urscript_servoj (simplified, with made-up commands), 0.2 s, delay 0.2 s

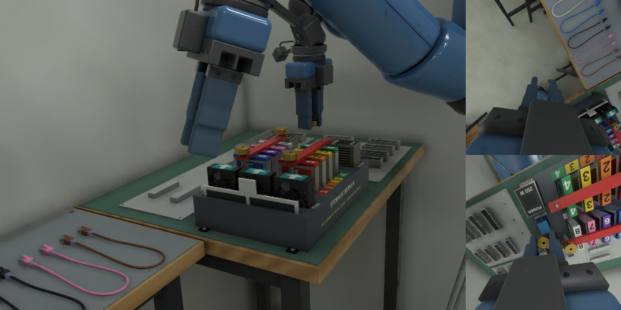R joints -32 11 101 0 -111 -136, 431 3 135, 1 0 -100, 20 98 0, 24. L joints 50 0 131 0 -112 0, 321 504 238, 22 26 -94, 77 -64 -1, 25. Torso joints 830. Base. Camera 48 850 352, 54 -79 -29, -84 -55 -7
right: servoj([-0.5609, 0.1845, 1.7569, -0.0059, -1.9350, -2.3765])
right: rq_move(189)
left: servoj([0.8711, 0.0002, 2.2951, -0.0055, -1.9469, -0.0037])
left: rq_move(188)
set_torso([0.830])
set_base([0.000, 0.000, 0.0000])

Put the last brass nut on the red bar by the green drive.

right: servoj([-0.6978, 0.1543, 1.8252, 0.0012, -1.9770, -2.7848])
right: rq_move(203)
left: servoj([0.8701, 0.0002, 2.2954, -0.0059, -1.9471, -0.0030])
set_base([0.000, 0.000, 0.0002])
